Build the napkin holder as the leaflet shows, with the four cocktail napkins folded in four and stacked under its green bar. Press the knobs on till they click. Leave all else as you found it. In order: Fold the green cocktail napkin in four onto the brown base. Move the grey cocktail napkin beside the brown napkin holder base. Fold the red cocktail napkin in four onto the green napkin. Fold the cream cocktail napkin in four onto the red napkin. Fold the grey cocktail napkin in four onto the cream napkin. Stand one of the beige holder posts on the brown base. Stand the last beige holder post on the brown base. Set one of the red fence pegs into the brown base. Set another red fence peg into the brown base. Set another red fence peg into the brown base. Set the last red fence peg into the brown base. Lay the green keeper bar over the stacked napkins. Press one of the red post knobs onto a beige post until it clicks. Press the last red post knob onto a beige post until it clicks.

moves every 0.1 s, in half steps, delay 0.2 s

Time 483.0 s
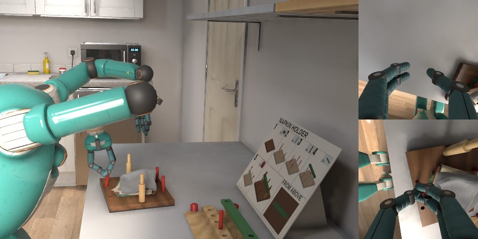C513 R437625579515599507597484517000t500498642i512504643m488499642e473549517 L463606659500600500543500410034t500526646i512475647m488475646e402548699

Ri500517503
Ri500520504
Ri500522504
Ri500522503
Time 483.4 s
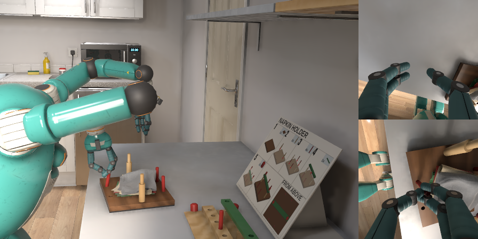C513 R436625579515599507597484517000t500503640i512516645m488499642e473549517 L463606659500600500543500410034t500526646i512475647m488475646e402548699

Ri500512500
Ri500500499
Ri500493498
Ri500493499
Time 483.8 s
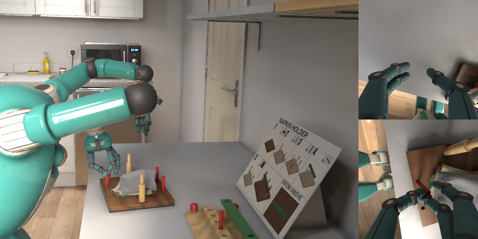C513 R437625579515599507597484517000t500503639i512539648m488499642e473549517 L463606659500600500543500410034t500526646i512475647m488475646e402548699

Rt500496502
Rt500480506i500498500
Rt500480505
Rt500482504
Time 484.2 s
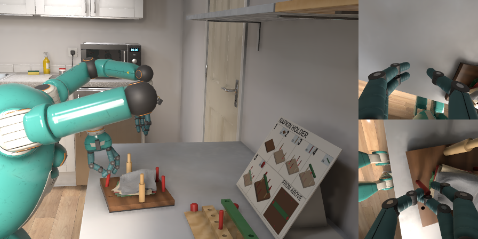C513 R437625579516599507597483517000t500499641i512532647m488497642e473549517 L463606659500600500543500410034t500526646i512475647m488475646e402548699

Rt500486503
hold
hold
hold
